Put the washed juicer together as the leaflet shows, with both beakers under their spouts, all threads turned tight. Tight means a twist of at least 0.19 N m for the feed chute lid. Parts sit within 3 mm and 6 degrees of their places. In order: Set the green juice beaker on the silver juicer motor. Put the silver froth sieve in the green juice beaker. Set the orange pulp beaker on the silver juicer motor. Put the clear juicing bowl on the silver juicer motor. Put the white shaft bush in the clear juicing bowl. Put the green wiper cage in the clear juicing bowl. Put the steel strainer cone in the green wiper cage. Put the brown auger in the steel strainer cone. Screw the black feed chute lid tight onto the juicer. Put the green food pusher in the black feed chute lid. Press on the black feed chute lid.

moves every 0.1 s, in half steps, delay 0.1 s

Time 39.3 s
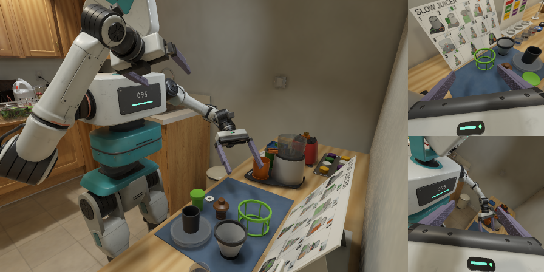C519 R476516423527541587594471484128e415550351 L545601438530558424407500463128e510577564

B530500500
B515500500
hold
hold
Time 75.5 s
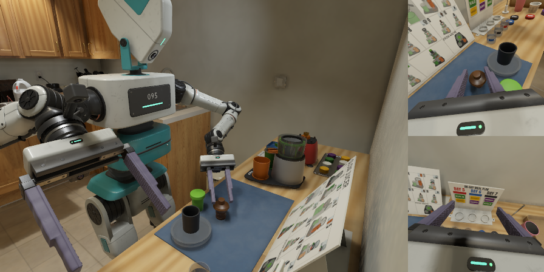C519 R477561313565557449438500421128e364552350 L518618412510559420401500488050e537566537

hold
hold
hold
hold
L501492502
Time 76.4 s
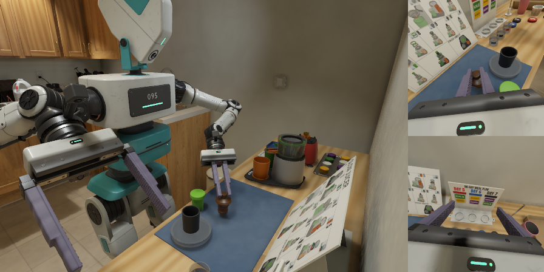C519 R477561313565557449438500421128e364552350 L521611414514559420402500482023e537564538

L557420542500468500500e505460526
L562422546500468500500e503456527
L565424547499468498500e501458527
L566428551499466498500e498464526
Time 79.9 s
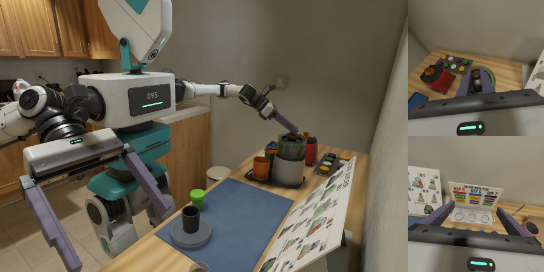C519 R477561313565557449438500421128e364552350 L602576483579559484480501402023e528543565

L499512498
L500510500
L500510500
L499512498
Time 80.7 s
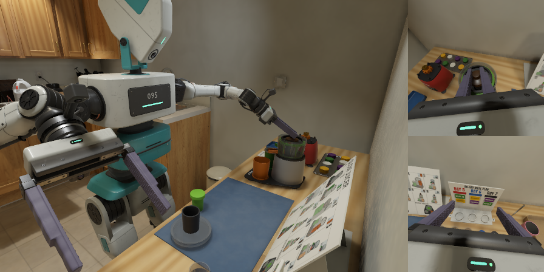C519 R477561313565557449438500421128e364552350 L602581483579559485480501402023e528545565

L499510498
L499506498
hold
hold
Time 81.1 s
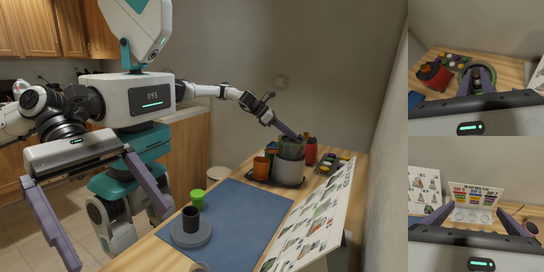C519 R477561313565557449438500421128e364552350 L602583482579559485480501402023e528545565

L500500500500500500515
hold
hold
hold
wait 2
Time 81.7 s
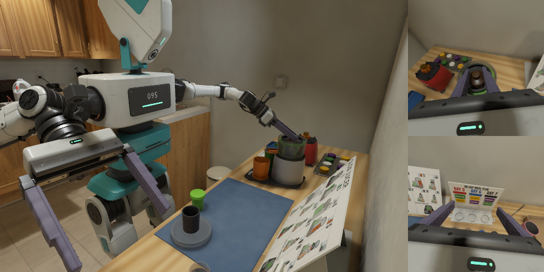C519 R477561313565557449438500421128e364552350 L602583482579559485480501402038e528545565

L500496500
L500480500e501490502
L492466494498498501500e505486496
L469466477498496505500
L447476457497492510500
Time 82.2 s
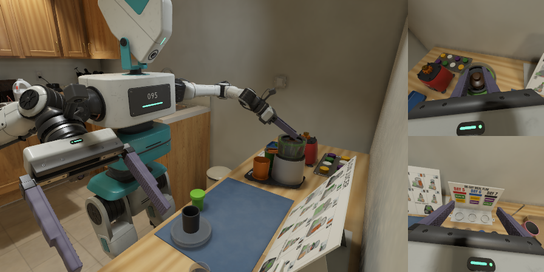C519 R477561313565557449438500421128e364552350 L601579482579559485481501402038e528543565

L430488444497486516500
L420500439495480523500
L414504434494478525500
L414508434494478525500e540496393
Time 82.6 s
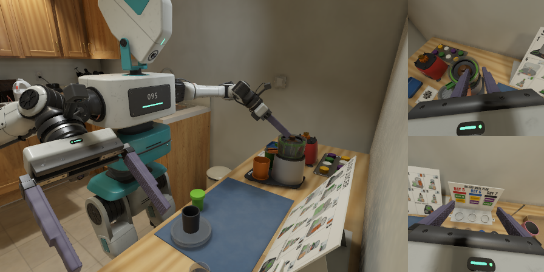C519 R477561313565557449438500421128e364552350 L587576471573567490490496401038e536544552

L414510434494478525500e531480400
L414514434495478527500e524462403
Re500500500 L414516434495478527500e515454408
L416518434494478525500e507450415
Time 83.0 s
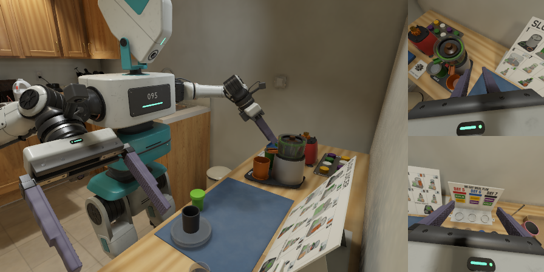C519 R477561313565557449438500421128e364552350 L568579456560580498508491401038e543540529

L415520432494480525500e499448418
L413522432494480525500e493448424
L415524432492480526500e487454424
L416526434491480524500e486476429
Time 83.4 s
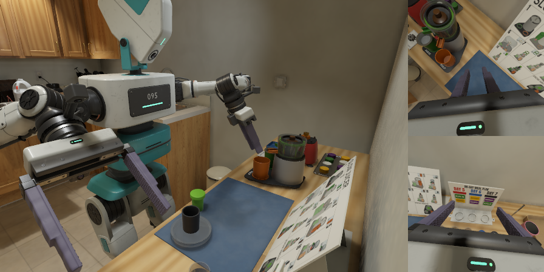C519 R477561313565557449438500421128e364552350 L549583442544590503526490404038e544529511

L416528434493480523500e485502427
L415530432493480523500e484518427
L417530431493482523500e481522432
L418532433493484523500
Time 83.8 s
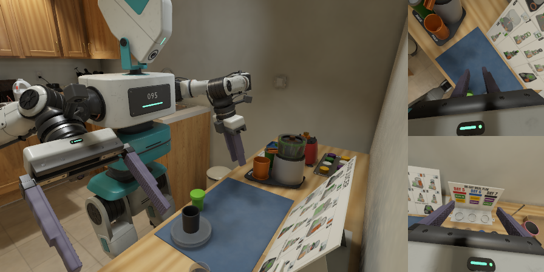C519 R477561313565557449438500421128e364552350 L531589427527596504543492410038e540527494

L418534433493482522500
L420536432494482519500
L422538432494484519500
L422540434493488517500
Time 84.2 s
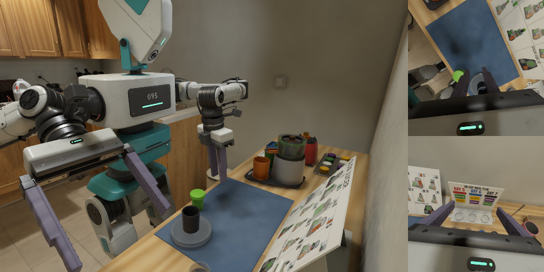C519 R477561313565557449438500421128e364552350 L513596412511599503555496417038e534533479

L427540436496490512500
L436538442496494508500
L449534456
L467526471
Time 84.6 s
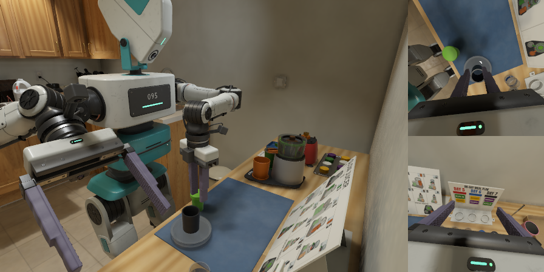C519 R477561313565557449438500421128e364552350 L497605398501600501562500422038e526540467

L485512486
L496502495
hold
hold
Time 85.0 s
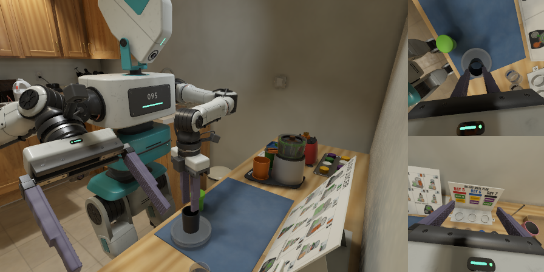C519 R477561313565557449438500421128e364552350 L492608394500600500562500421038e522541463

L502500499500500500540
L502500499500500500540
L500500500500500500540
L500500500500500500540
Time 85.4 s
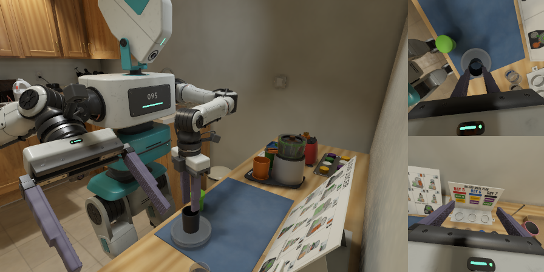C519 R477561313565557449438500421128e364552350 L492608394500600500562500421038e522541463

L500500500500500500537
hold
hold
hold
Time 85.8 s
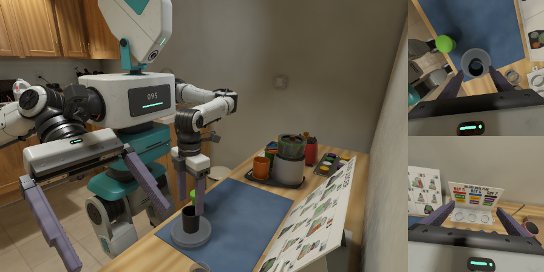C519 R477561313565557449438500421128e364552350 L492608394500600500562500421078e522541463

hold
hold
hold
L500506500
L500510500
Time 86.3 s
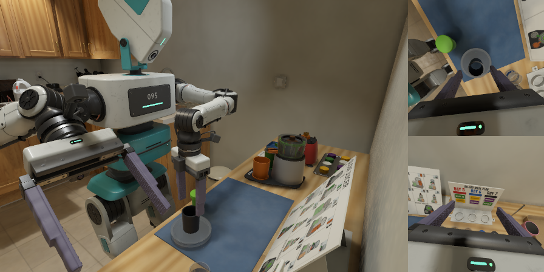C519 R477561313565557449438500421128e364552350 L492608394500600500562499421085e522541463

L500512500
L500512500
L500512500
L500514500
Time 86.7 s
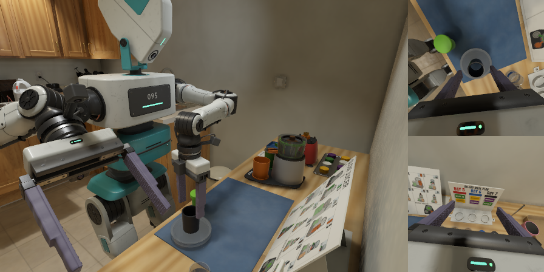C519 R477561313565557449438500421128e364552350 L492611394500600500562499422085e522543463

L500522500
L502530499501498502500
L502540499
L502540499
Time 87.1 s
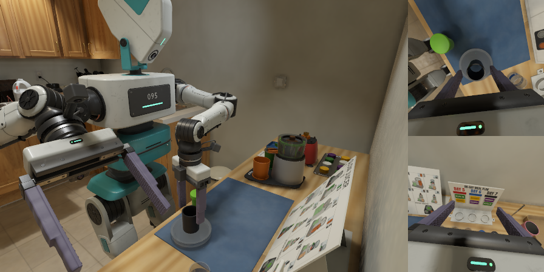C519 R477561313565557449438500421128e364552350 L492616394500600500563500422085e522545463

L500524500
hold
hold
hold
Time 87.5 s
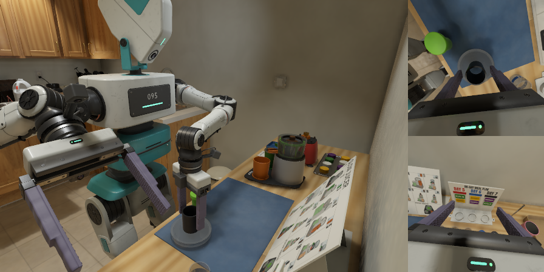C519 R477561313565557449438500421128e364552350 L492621394500600500563500422085e521548463

L500500500500500500463
hold
hold
hold
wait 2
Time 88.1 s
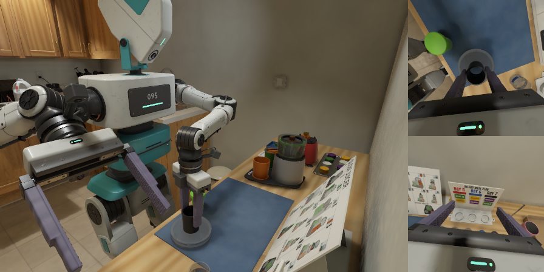C519 R477561313565557449438500421128e364552350 L492621394500600500563500422055e522548463

L502494499500500500492
L504478501
L514458504
L534440514500498500500
L552428522500492500500
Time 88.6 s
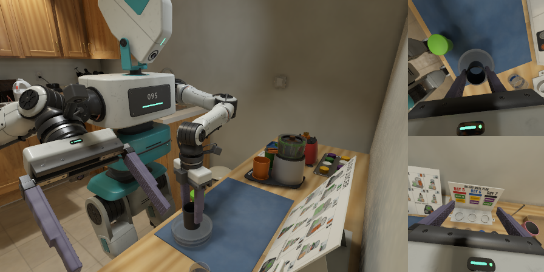C519 R477561313565557449438500421128e364552350 L494616394500600500563500422055e523545464

L561424530500486500500
L565426537500482500500
L569430542500478500500
L572432543502476499500
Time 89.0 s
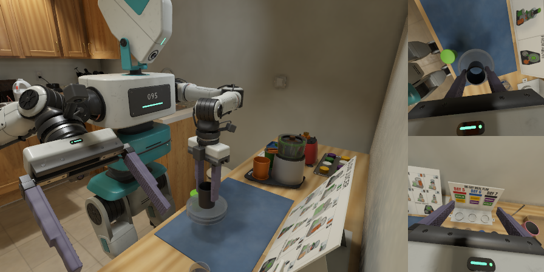C519 R477561313565557449438500421128e364552350 L507600401500600499570500428055e530537472

L573436547502476499500
L573442551500476500500
L574446555500476500500
L576448556502476499500e519464561
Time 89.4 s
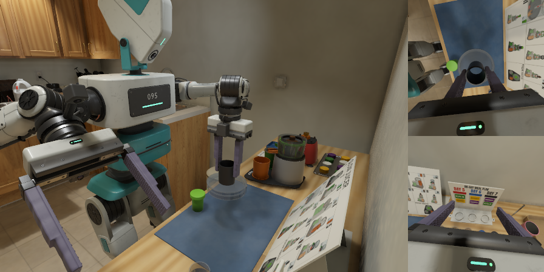C519 R477561313565557449438500421128e364552350 L522586411500600499582500442055e537531484

L577452558502476499500e515460562
L576456561500476500500e513464561
L576460563500476500500e508462561
L575464565502476499500e505468558
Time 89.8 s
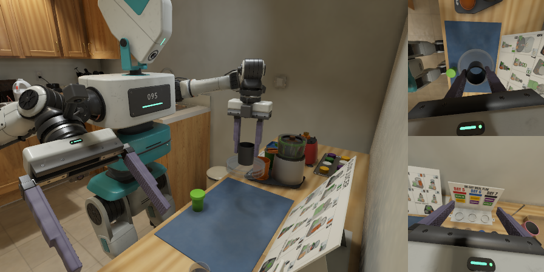C519 R477561313565557449438500421128e364552350 L539576424500600499591500458055e540523498

L576466567502476499500e501466557
L577470569500476500500e500472555
L577472571500476500500
L576476573500476500500
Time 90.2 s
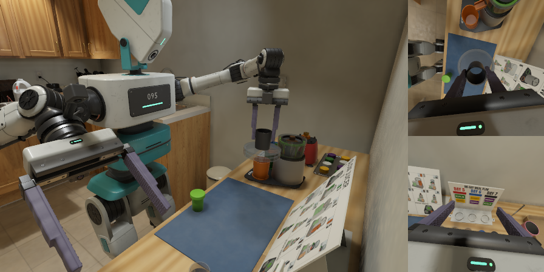C519 R477561313565557449438500421128e364552350 L556568438500600499597500475055e541516511

L576480573502476499500
L574484574502476499500
L575486576501476497500
L573490577499476498500
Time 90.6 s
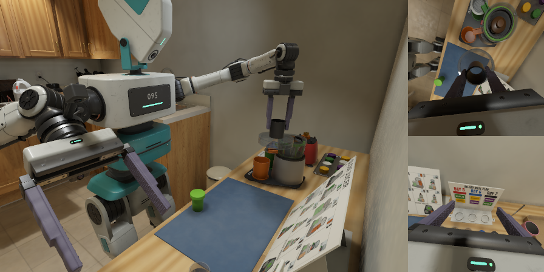C519 R477561313565557449438500421128e364552350 L573564455499600500600501494055e541516520

L572494579500476500500
L572496579502476499500
L568500576501478497500
L561504568501480497500
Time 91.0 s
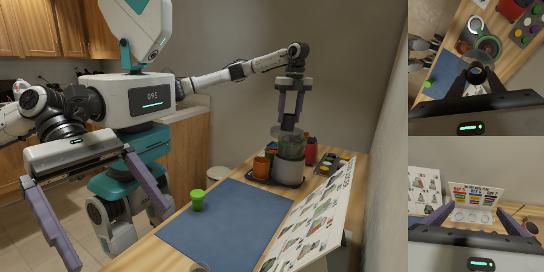C519 R477561313565557449438500421128e364552350 L589562472499600499599501512055e541517526

L544512548500486500500
L524514528500494500500
L511510513
hold
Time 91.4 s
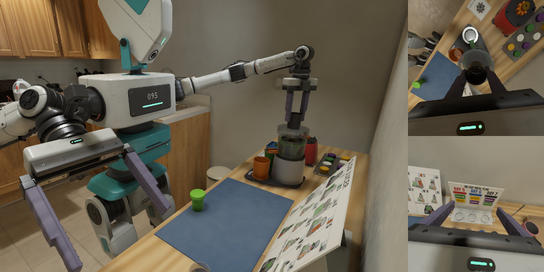C519 R477561313565557449438500421128e364552350 L598565483499600499597501522055e541518527

hold
hold
hold
L499514498
L499528496502498499500
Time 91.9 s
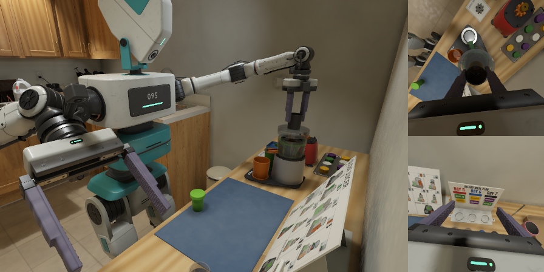C519 R477561313565557449438500421128e364552350 L599565484500600499597500522055e541518527

L499532498
L500526500500500500500
L500514500
hold
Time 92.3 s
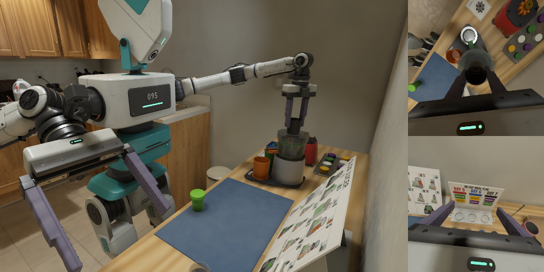C519 R477561313565557449438500421128e364552350 L599571483500600500597500523055e542521529

L499500498
hold
L500500500500504500500
L500502500500518500500
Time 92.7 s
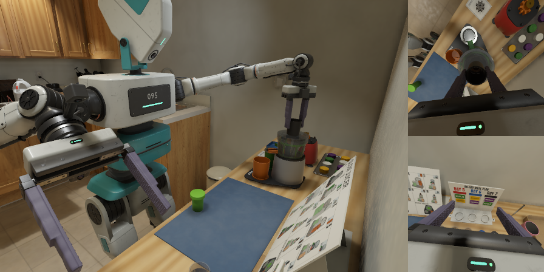C519 R477561313565557449438500421128e364552350 L599572483500600500597500523055e542521529

L499504498500534500500
L499504498500556500500
L499504498500574500500
L497504499500584500500
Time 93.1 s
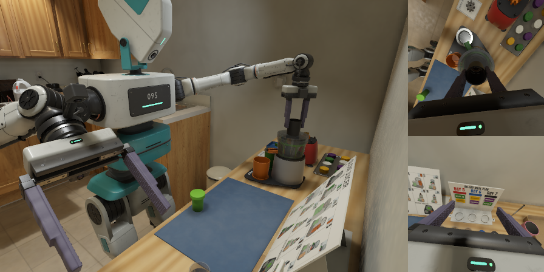C519 R477561313565557449438500421128e364552350 L599572483500600500600500498055e542521529

L497504499500588500500
L497504499500592500500
L497504499500592500500
L497504499500592500500
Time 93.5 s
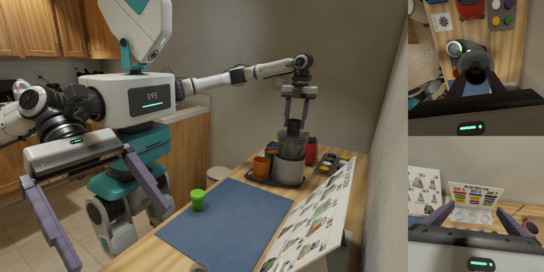C519 R477561313565557449438500421128e364552350 L599572483500600500578500437055e542522529

L496504499500592500500
L496504499500594500500
L498506501500594500500
L498506501501592502500
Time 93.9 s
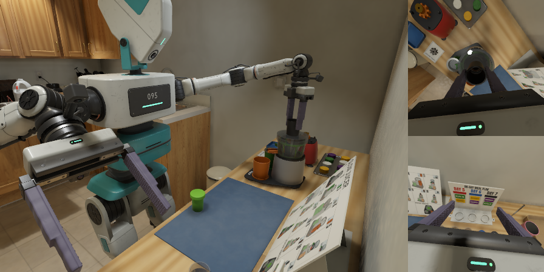C519 R477561313565557449438500421128e364552350 L598572483501600500520500402055e542522530

L498506501501592502500
L498506501500592500500
L497504503498592501500
L497506503499592503500
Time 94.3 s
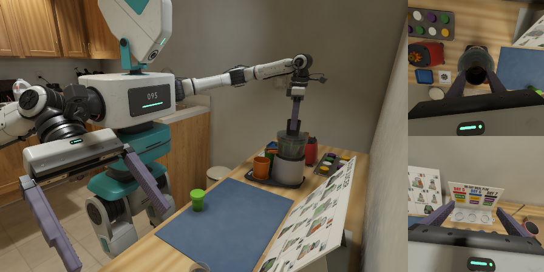C519 R477561313565557449438500421128e364552350 L598572483501600501453501412055e542523530

L498506501501592502500
L498506501501592502500
L499504503501592502500
L499504503501592502500
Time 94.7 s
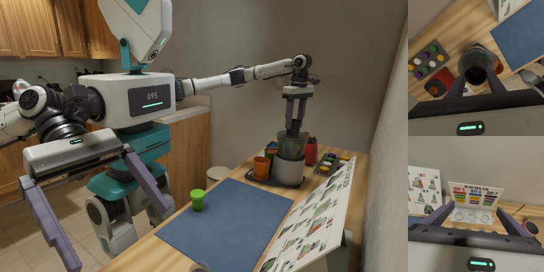C519 R477561313565557449438500421128e364552350 L598572483501600500408501462055e542524530

L499504503500592500500
L499504503500592500500
L499504503501592502500
L501504502501592502500
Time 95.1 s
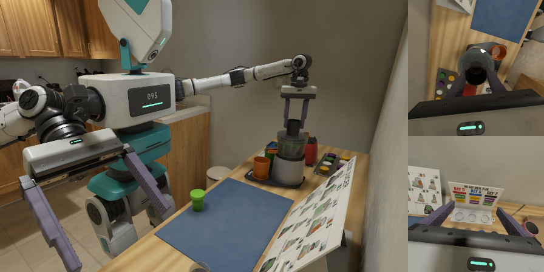C519 R477561313565557449438500421128e364552350 L599572483501600499404501530055e542524531

L499504503501592502500
L499502503502592499500
L501502502502588499500
L501502502500578500500
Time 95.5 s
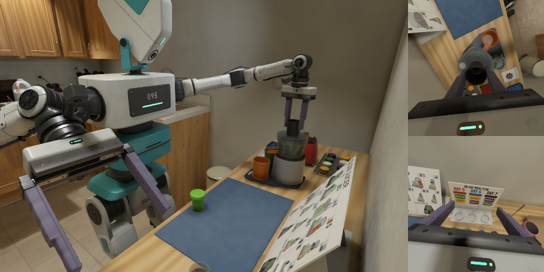C519 R477561313565557449438500421128e364552350 L599572483501600499446501584055e542525530

L501502502502570499500
L501502502502560499500
L501502502501550502500
L498504501501540502500
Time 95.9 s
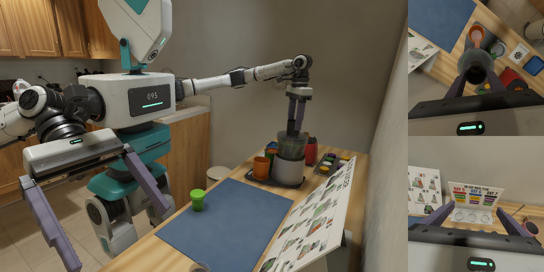C519 R477561313565557449438500421128e364552350 L599572484501600499493501600056e542525530

L500502500502530499500
L500502500
L500502500500508500500
hold
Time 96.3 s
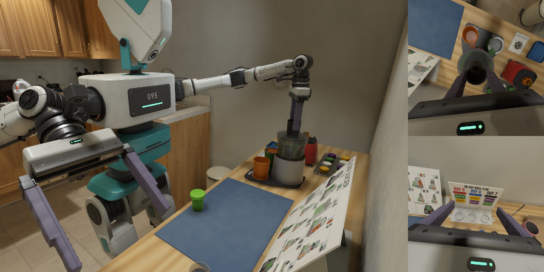C519 R477561313565557449438500421128e364552350 L599573483500600500512500599055e542525529

L500502500500506500500
L500500500500500500528
hold
hold
hold
